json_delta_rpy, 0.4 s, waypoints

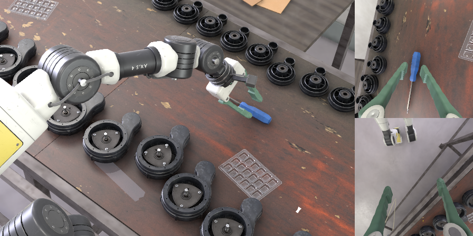R 424 85 196, 0 0 -100, 0 100 0, 124. L 859 673 53, 57 4 -82, -62 -64 -47, 36. Camera 503 -343 1241, 10 64 -77, 99 -12 3

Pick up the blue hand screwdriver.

{"right": {"position": {"x": 0.7, "y": 0.4, "z": -0.6}, "rotation": {"roll": 0.0, "pitch": 0.1, "yaw": 0.0}}, "left": {"position": {"x": 17.8, "y": -0.3, "z": -28.1}, "rotation": {"roll": 0.0, "pitch": 0.0, "yaw": 0.1}}}
